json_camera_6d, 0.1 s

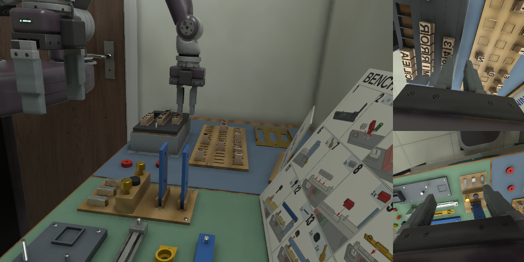R -215 -51 431, -5 95 30, 14 -29 95, 94. L -30 -62 815, -6 95 30, 99 10 -11, 24. Base. Camera 292, 5 -95 -30
{"right": {"position": [-0.215, -0.051, 0.431], "rotation": [-0.989, -0.091, 0.116, 0.138, -0.294, 0.946], "gripper": 0.094}, "left": {"position": [-0.030, -0.062, 0.815], "rotation": [0.135, -0.289, 0.948, 0.989, 0.096, -0.111], "gripper": 0.024}, "base": [0.000, 0.000, 0.000]}

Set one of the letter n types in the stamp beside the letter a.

{"right": {"position": [-0.215, -0.051, 0.431], "rotation": [-0.989, -0.092, 0.115, 0.138, -0.294, 0.946], "gripper": 0.094}, "left": {"position": [0.009, -0.037, 0.817], "rotation": [0.133, -0.289, 0.948, 0.990, 0.088, -0.112], "gripper": 0.024}, "base": [0.000, 0.000, 0.000]}
